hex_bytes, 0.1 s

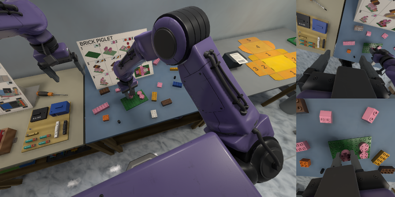R -109 576 395, 0 100 0, 83 0 56, 30. L -330 355 346, 0 100 0, 92 0 38, 94. Base. Camera 637, 0 84 54, 100 0 0

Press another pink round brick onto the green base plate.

800800800800800800FF6800800800800800800000800800800
